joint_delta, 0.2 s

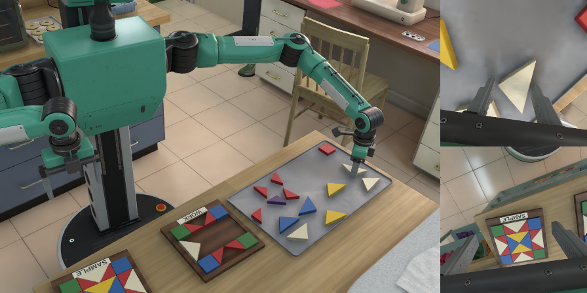R joints 105 56 -86 126 -74 98 -109, 443 -233 1042, 0 0 -100, 0 100 0, 110. L joints 79 76 -94 72 92 -75 34, 543 680 804, 0 0 -100, -62 79 0, 55. Torso joints 573. Base. Camera 1350 -375 1853, -67 41 -62, 50 86 4

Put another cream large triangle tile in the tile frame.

L500498500498501499500484 B500500500
